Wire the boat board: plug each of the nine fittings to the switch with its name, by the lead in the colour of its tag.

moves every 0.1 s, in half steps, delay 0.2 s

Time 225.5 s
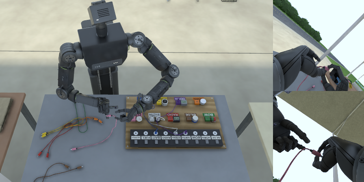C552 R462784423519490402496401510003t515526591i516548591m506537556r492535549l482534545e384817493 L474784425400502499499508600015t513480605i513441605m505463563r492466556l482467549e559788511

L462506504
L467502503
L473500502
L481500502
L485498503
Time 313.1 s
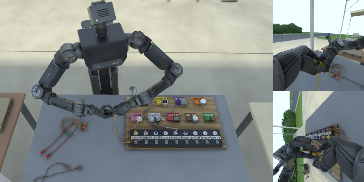C552 R468797444586483547544571445003t515527590i515548592m506538553r492537547l482535543e355796475 L469794443429565526553525581004t513472605i513447605m505464562r492466555l482467550e562778505

Ri501495498 Lt500496499i500504499
Rt502506498i501494497 Lt501490497i502509497m500500499r500500498l500500499
Lt501485495i502514496m500500497l501500498
Rt502507497i501493496 Li502513496r500500497
Rt502506498i501494497r499501500 Lt501486495m500500497l501499498
Rt502507497i501493496 Lm500500497r500500498l501500498
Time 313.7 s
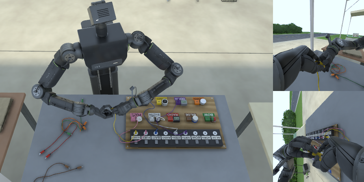C552 R468797444586483547544571445003t515527590i515547592m506538553r492536547l482535543e355796475 L469794443429565526553525581001t513470605i513449605m505463560r492466554l482467549e562778505

Rt502505499i501495498 Lr500500498l500500498
Ri501495497
Rt502506498i501494497 Lm500500498r500500498l500500498
Rt502507497
Rt501505498i501495497 Lm500500498r500500498l500499498
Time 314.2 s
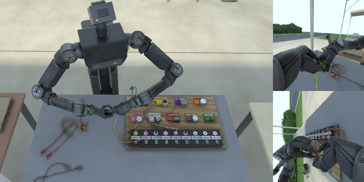C552 R468797444586483547544571445003t515527590i515547592m506538553r491536547l482535543e355796475 L469794443429565526553525581001t513469605i513449606m505463557r492466551l482467546e562778505

Rt500502499i500498499
Rt500499500i500501500 Lm500500498r500499498
Rt500498500
Ri500502500
Rt501497500i500502500
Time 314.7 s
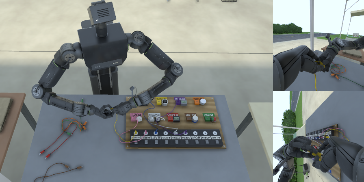C552 R468797444586483547544571445004t515526590i515548592m506538553r491536547l482535543e355796475 L469794443429565526553525581001t513469605i513449606m506463554r492466549l482466544e562778505

Rt500494501i499508500m500500501r500499501l500500501
Rt499495501i499508500m500499505r500500503l501498502
Rt499498500m500499506r500499504l501499504
Rt499501500m500499506r501497504l500499503
Rm500500505r500498504l500500502 L502498502
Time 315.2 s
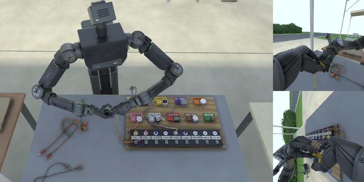C552 R468797444586483548544571445013t515520591i515555592m506537554r491536548l482534544e355796475 L468794443429565526553525581001t512469605i513449606m506463553r492465548l482466544e562778505

R492500498r500499504l500500501 L504494501
R483502494l500500501 L511490498
R464508486r500500502l500500501 L527480498
R443514478497498504500l500500501 L547472502
R417522468483492515500l501500501 L578472518496502499500
